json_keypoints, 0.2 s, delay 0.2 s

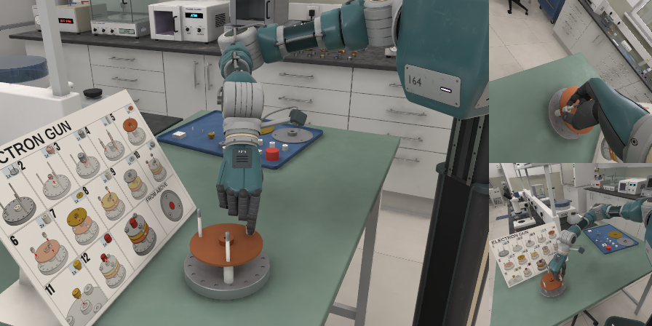R 482 -3 84, 0 1 -100, 47 88 1, 5, tips 16 33 124, 16 61 126, 7 45 63, -10 43 56, -22 42 51. Base. Camera 805 635 523, -40 -82 -41, -90 44 -1
{"arm": {"points": [482.0, -4.4, 203.9, 475.7, -13.9, 83.8, 487.6, 8.3, 84.0], "thumb": [16.0, 32.7, 124.2], "index": [15.8, 60.8, 125.6], "middle": [6.5, 45.1, 62.6], "ring": [-10.3, 42.9, 56.2], "little": [-21.8, 41.6, 51.0]}, "base": [0.0, 0.0, 0.000]}

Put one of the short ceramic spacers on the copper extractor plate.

{"arm": {"points": [481.2, -4.4, 203.5, 473.4, -17.3, 83.3, 488.9, 11.5, 83.6], "thumb": [15.9, 27.2, 124.2], "index": [15.8, 65.5, 125.7], "middle": [6.5, 45.6, 66.2], "ring": [-10.3, 41.4, 58.6], "little": [-21.2, 41.1, 51.6]}, "base": [0.1, 0.1, 0.000]}
